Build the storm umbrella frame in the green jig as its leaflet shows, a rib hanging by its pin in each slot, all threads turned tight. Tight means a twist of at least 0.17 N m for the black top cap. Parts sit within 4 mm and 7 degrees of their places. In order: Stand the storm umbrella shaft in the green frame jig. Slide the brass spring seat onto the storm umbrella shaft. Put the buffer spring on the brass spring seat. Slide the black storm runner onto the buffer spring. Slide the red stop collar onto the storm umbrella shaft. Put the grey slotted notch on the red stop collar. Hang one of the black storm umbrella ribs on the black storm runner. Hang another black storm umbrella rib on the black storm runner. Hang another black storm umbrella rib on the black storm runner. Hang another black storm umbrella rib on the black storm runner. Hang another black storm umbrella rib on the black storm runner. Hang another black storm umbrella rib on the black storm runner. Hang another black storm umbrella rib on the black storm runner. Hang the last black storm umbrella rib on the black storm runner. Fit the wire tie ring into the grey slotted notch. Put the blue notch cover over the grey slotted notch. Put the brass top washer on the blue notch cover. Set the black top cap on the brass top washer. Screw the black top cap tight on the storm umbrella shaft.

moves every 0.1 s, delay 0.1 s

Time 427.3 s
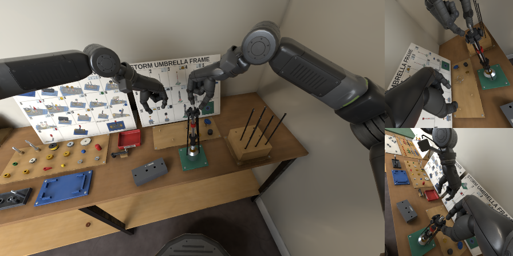C548 R504576341482598488419492558006t515532625i515562625m506544570r490541563l478540557e598556298 L468593356500600500417500445020t515478624i515429625m506456575r490460566l479461559e392537290 E501544

R500497499m500500502r499500502l500500502
R500493499m500500502
R502488499501501500500m500500502r500500502
R506485499502503499500m500500502r500499501l500499501
R512486499502505497500m500500502
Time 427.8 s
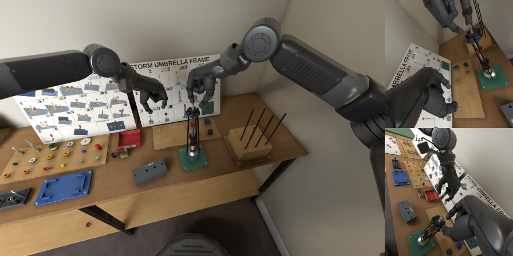C548 R504573342482598489420492559006t515531625i515563625m506543572r490541565l478540559e598554298 L468593356500600500417500445020t515478624i515429625m506456575r490459566l479461559e392537290 E501544

R519489500503509495500r500499501
R526495501504512493500l501499501
R532501502505515491500
R535504502506516490500e517488487
R535505502506517490500
